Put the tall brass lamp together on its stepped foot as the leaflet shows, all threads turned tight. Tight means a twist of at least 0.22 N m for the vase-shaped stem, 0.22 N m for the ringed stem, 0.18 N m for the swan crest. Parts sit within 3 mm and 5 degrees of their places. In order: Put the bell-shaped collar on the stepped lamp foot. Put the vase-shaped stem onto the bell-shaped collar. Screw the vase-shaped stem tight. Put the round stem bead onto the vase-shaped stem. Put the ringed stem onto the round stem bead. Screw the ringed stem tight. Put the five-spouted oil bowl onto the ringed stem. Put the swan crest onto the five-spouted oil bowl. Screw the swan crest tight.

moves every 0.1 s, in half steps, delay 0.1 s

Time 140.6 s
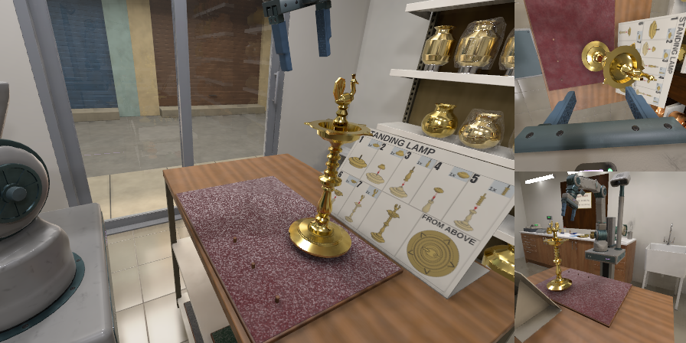C524 R516502373527595515580469551079e424444320

done
